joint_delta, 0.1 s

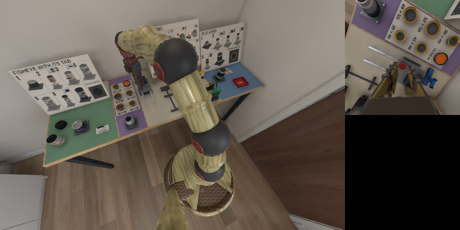R joints -17 20 21 72 0 68 -106, 656 197 124, 0 0 -100, 84 55 0, 29. Torso joints 40. Base. Camera 40 172 713, 46 -16 -87, -33 -94 0

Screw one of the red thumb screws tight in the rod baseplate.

R501498501502503498227500
